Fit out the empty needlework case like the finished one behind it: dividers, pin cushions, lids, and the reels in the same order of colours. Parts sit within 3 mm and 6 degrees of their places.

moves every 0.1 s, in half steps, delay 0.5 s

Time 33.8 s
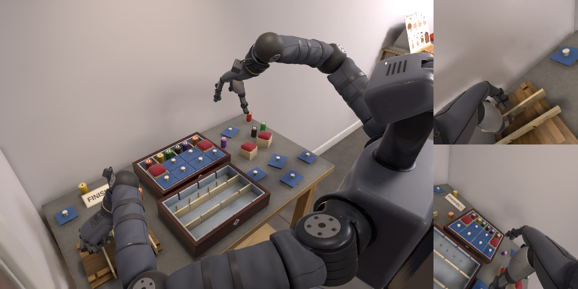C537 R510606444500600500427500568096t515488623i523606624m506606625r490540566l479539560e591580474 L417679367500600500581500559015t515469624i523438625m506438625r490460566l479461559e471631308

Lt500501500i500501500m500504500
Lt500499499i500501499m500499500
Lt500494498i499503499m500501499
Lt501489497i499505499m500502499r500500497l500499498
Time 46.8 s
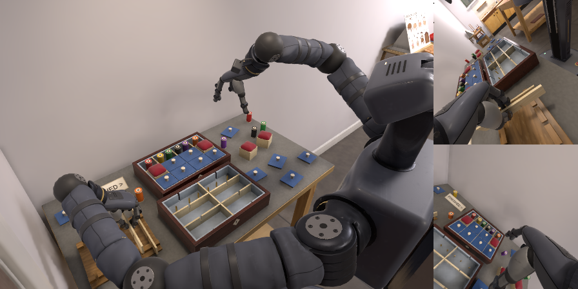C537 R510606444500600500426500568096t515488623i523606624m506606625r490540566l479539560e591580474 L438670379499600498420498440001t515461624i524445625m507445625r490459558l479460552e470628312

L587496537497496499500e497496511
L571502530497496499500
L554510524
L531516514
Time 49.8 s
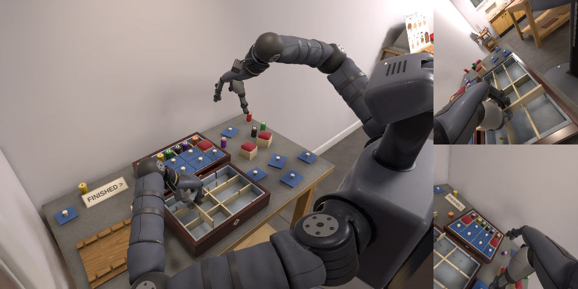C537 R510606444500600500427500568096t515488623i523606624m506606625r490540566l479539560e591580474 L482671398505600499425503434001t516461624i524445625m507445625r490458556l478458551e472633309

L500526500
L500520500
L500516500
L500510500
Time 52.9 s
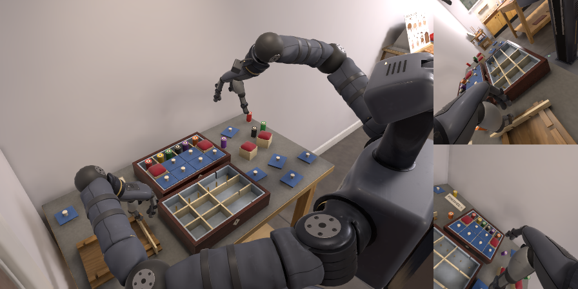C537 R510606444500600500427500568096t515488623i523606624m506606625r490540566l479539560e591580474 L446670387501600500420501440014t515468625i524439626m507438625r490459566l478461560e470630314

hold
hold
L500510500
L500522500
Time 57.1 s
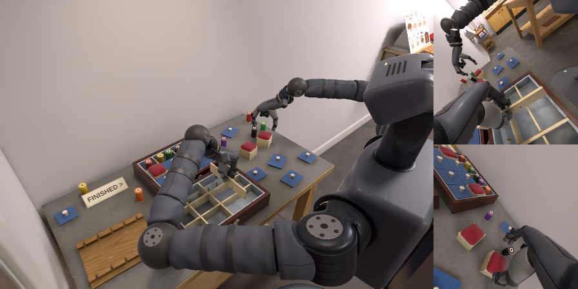C537 R550666505500600500410501544068t515505624i524589626m506589625r490540566l478539559e652618487 L510664422500600494424497435000t515462624i525447626m506446625r490458556l478459551e471632337

hold
hold
L498504497507492496500
L498508497513488495500
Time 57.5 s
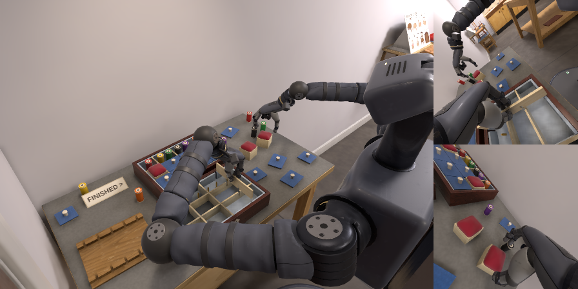C537 R553670508500600500409500542068t515505624i524589626m506589625r490540566l478539559e654619487 L514666425501600494424497435000t515462624i525447626m506446625r490458556l478459551e471633340

L498512497509492495500
L499514498
L499514503499500498500
L499510503
hold
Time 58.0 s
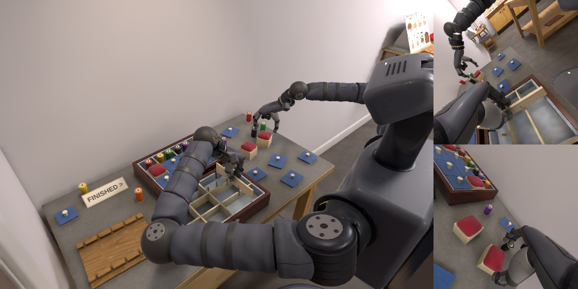C537 R553670508500600500409500542068t515505624i524589626m506589625r490540566l478539559e654619487 L514667425502600496426499433000t515462624i525447626m506446625r490458556l478459551e471634338

Lt503488496i497508497m500505497
hold
hold
hold
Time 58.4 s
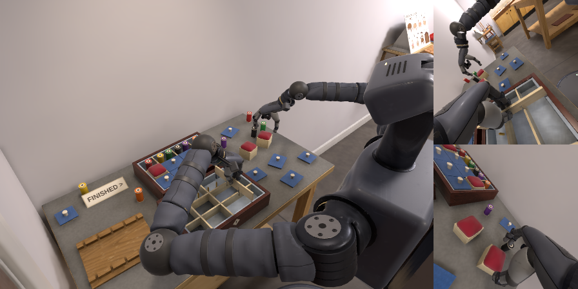C537 R552670508500600500409500542068t515505624i524589626m506589625r490540566l478539559e654619487 L514670425504600500428503431000t515462624i525447626m506446625r490458556l478459551e471636335

R499510498 L499500503
R500522496
R500536496 L500502500504498502500
R499542498t500505500i500497500m500496500 L502506499506498506500
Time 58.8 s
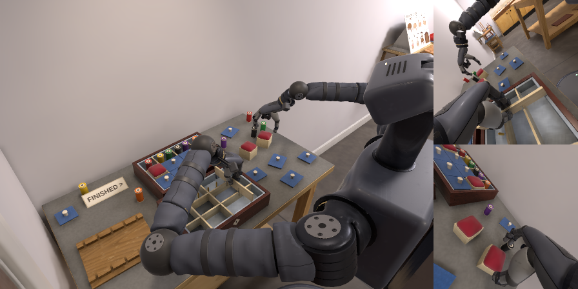C537 R552670508500600500409500542068t515505624i524589626m506589625r490540566l478539559e654619487 L514670425504600500428503431000t515462624i524447626m506446625r490458556l478459551e471636335

R500534500i500496500m500495500 L502510496506500506500
R500520500t500505500i500496500m500495500 L502510496505500504500
R500508500t500505500i500496500m500495500 L502514496504500502500
Ri500496500m500495500 L501520497
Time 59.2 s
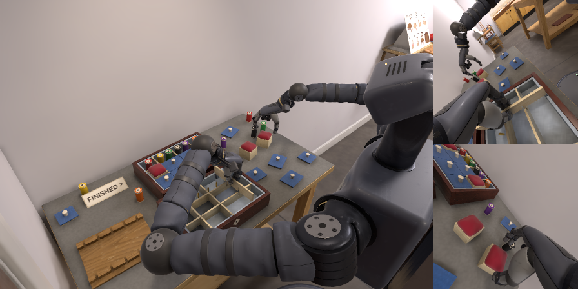C537 R552673508500600500409500542068t515505624i524589626m506589625r490540566l478539559e654620487 L514670425504600500428503431000t515462624i523447626m506446625r490458556l478459551e471636336

Rt500504500i500496500m500495500 L500524500
Rt500499500i500495500m501500500 L500526500
Ri500495500 L502522499
Rt500503500i500499500m500498500 L500516500
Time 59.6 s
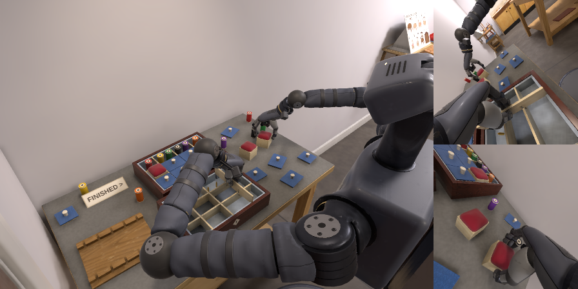C537 R552680507500600500409500542060t515510624i524585626m506584625r490540566l478539559e654622487 L514672425501600504428503430000t515462624i523447626m506446625r490458556l478459551e471637334

Rt500509499i500499499m500495499r500500498l501501499 L500510500
Rt501514499i499497500m499494499r500500497l501500497
Ri499495500r500500497l501500497
Ri499493500m500493499r500500497l501500497
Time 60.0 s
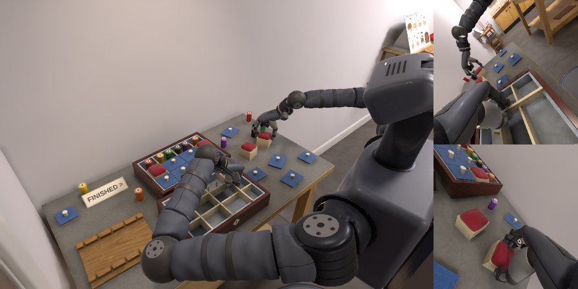C537 R552680507500600500409500542054t515512624i524581626m506581626r490540566l478539559e654622487 L514677425500600505428504430000t515462624i523447626m506446625r490458556l478459551e472640333

Ri500493499r500500497
Rt500512499r500500497l500500498
Ri500494499r500500497l500500498
hold
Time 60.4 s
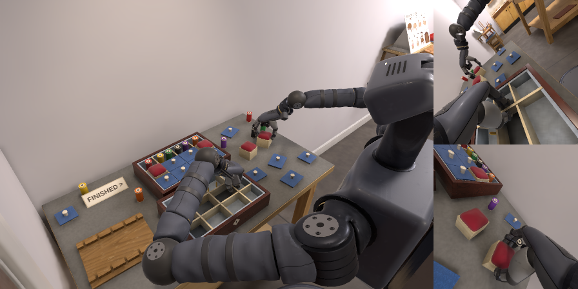C537 R552680507500600500409500542052t515513624i524580625m506580625r490540565l479539558e654622487 L514679425500600505428504430000t515462624i523447626m506446625r490458556l478459551e472641332

Rr500501497l500501498 Lt501491497i499505498m500503499
Lt500497499i500502499m500501499
R500498500 L500500500500498500500t500501500i500499500m500499500
R500486500r500501499l500501499 Lt500502500i500498500m500498500
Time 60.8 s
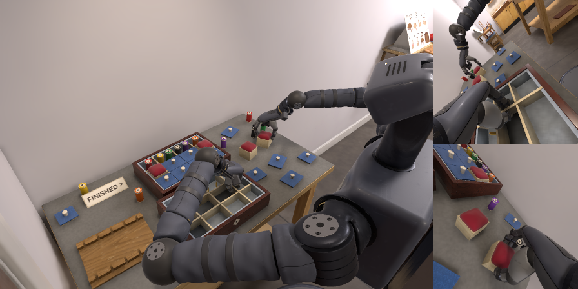C537 R552680507500600500409500542051t516513624i524580626m506579625r490540561l479539555e654622487 L514679425500600505428504430000t515462624i523447626m506446625r490458556l478459551e472641332

R499470498 Lt500503500i500497500m500497500
R496448489499502498500 L502498499t500504500i499496500m500496500
R491428477r499501499l500501499e493474504 L500494500t501507500i500491500m500493500r500500503l500500503
R481424456497506499500 L498484501t501505500r500501504l500501503
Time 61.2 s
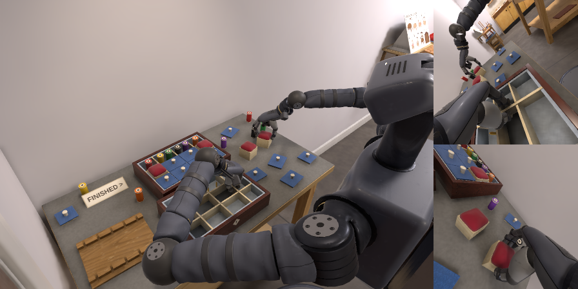C537 R552680507500600500409500542051t515513624i524579625m507579625r490541558l479540552e654622487 L514679425500600505428504430002t514462625i524446626m506445625r490458556l478459551e472641332

R473432437496510498500 L498470504r500502507l501502506
R465448423495512499500 L488448516r500500504
R461462416495514499500 L476430535498500501500t500503500i500497500m500497501r500499503l500500503
R460474412495514499500 L465428555t500511500i500489500m500489501r500500502l500500502e498458557
